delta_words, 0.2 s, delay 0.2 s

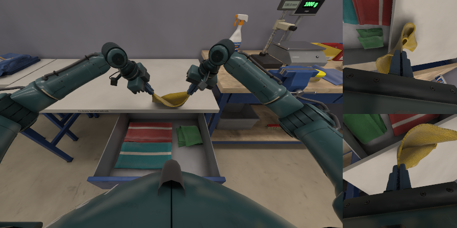R 88 306 441, -31 90 30, -94 -34 5, 4. L -95 306 446, 39 86 33, 1 -36 93, 2. Base. Head 0 46. Camera 1257, 0 72 70, 100 0 0

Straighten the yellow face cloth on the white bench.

R right 9 up 12 near 13 tipnear 3 cw 14 tipleft 6 open 3 L left 6 up 10 near 13 tipaway 2 close 2 B500500500 E500500
